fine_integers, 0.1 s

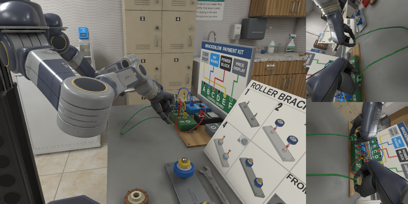R 506 -156 89, 31 -28 -91, 67 74 1, 4, tips 5 33 123, 18 58 125, 6 45 63, -10 43 56, -22 42 51. L 511 11 83, 37 13 -92, -35 94 -1, 6, tips 13 -32 124, 16 -60 126, 7 -45 63, -10 -43 56, -22 -42 51. Base. Camera 264 -822 426, 25 90 -35, 96 -27 0
50586,-15589,8917,9814,25489,-2069,391,532,3280,12329,1758,5840,12528,647,4503,6264,-1028,4307,5593,-2208,4192,5094,51149,1127,8331,-4856,26982,913,619,1323,-3160,12449,1599,-6035,12589,690,-4524,6255,-1021,-4307,5566,-2194,-4154,5057,0,0,0

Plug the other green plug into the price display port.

50397,-15503,10066,11831,26179,-1654,0,1093,4367,12146,1760,4849,12230,644,4475,6297,-1041,4335,5581,-2163,4176,5102,50970,1297,9592,-7441,27913,1011,5,1527,-4382,12049,1764,-4856,12200,688,-4533,6257,-1034,-4332,5539,-2121,-4071,5124,-3,-1,3
